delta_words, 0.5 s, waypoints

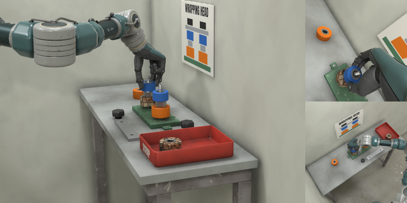R -24 360 1535, 0 100 -1, 68 1 73, 39, tips 15 18 124, 24 72 125, 6 72 125, -10 40 64, -21 39 58. Base. Camera 455, -1 26 96, 100 3 0

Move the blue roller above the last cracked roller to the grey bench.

R left 15 up 71 away 17 tipaway 0 close 15t501518497i499491498m500490497r500500495l500500496
